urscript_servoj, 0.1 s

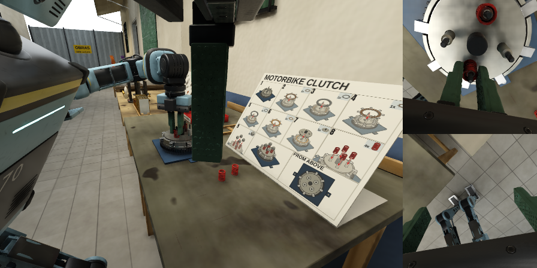R joints 160 65 -91 111 -61 114 -107, 398 -338 253, 0 0 -100, -35 -94 0, 110. L joints 133 51 -91 120 101 -94 127, 440 215 81, 0 0 -100, 84 -54 0, 18. Torso joints 337. Base. Camera 389 -398 307, 21 91 -36, 98 -22 1
servoj([2.7908, 1.1282, -1.5949, 1.9383, -1.0698, 1.9900, -1.8652]) # right
rq_move(0) # right
servoj([2.3274, 0.8869, -1.5826, 2.0916, 1.7560, -1.6349, 2.2104]) # left
rq_move(213) # left
set_torso([0.337])
set_base([0.000, 0.000, 0.0000])

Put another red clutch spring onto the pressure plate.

servoj([2.3261, 0.8852, -1.5838, 2.0934, 1.7543, -1.6327, 2.2137]) # left
rq_move(182) # left
set_base([0.000, 0.000, -0.0001])
